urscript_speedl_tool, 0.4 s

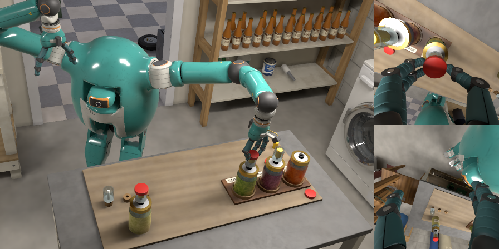R -395 863 1352, 0 100 0, 70 0 71, 126, tips 0 -75 146, 12 74 147, -12 74 147. L 347 1033 1142, -1 100 0, -70 -1 -71, 36, tips 0 25 145, 12 -29 146, -12 -28 146. Base. Camera 1259, 7 63 78, 99 -10 0

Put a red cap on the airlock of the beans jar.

speedl(in_tool([0.000, 0.000, 0.000, 0.00, 0.00, 0.00]), a=5) # right
rq_move(0) # right
set_thumb([0.000, 0.000, 0.000]) # right
set_index([0.000, 0.000, 0.000]) # right
set_middle([0.000, 0.000, 0.000]) # right
speedl(in_tool([0.001, 0.001, 0.011, 0.00, 0.00, 0.00]), a=5) # left
rq_move(212) # left
set_thumb([0.000, 0.003, 0.001]) # left
set_index([0.000, 0.000, 0.000]) # left
set_middle([0.000, 0.002, -0.003]) # left
set_base([0.000, 0.000, 0.000])
